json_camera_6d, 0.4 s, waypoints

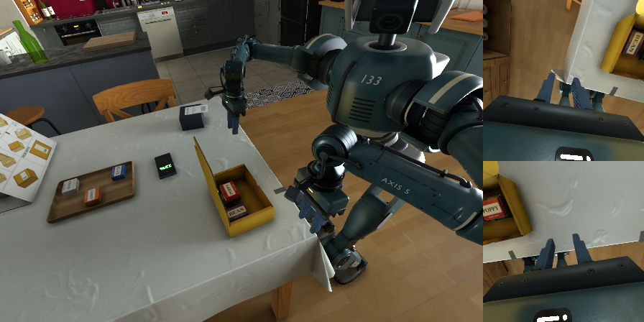R -32 -123 879, -4 78 62, -40 -58 71, 35. L 156 137 543, -3 79 61, -39 -57 72, 33. Base. Camera 1392, -9 -75 -66
{"right": {"position": [-0.032, -0.123, 0.879], "rotation": [-0.917, 0.215, -0.336, -0.397, -0.583, 0.709], "gripper": 0.035}, "left": {"position": [0.156, 0.137, 0.543], "rotation": [-0.921, 0.213, -0.326, -0.388, -0.573, 0.722], "gripper": 0.033}, "base": [0.000, 0.000, 0.000]}

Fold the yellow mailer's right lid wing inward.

{"right": {"position": [-0.032, -0.123, 0.879], "rotation": [-0.917, 0.213, -0.338, -0.397, -0.578, 0.713], "gripper": 0.035}, "left": {"position": [0.144, 0.130, 0.562], "rotation": [-0.921, 0.209, -0.328, -0.387, -0.575, 0.720], "gripper": 0.033}, "base": [0.000, 0.000, 0.000]}
